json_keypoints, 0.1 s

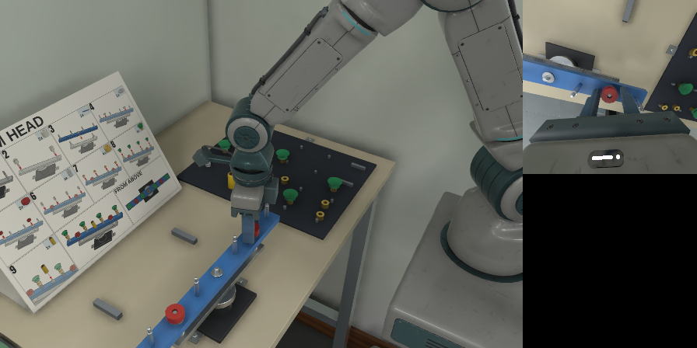R 444 189 107, 0 -2 -100, 35 -94 2, 38. Base. Camera 97 761 738, 40 -69 -60, -86 -51 2
{"arm": {"points": [443.2, 190.8, 227.1, 433.7, 215.7, 106.6, 453.6, 161.6, 107.7]}, "base": [0.0, 0.0, 0.000]}

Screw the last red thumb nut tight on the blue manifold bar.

{"arm": {"points": [443.4, 190.1, 226.9, 421.2, 206.9, 106.7, 465.6, 170.0, 107.2]}, "base": [0.0, 0.1, 0.000]}
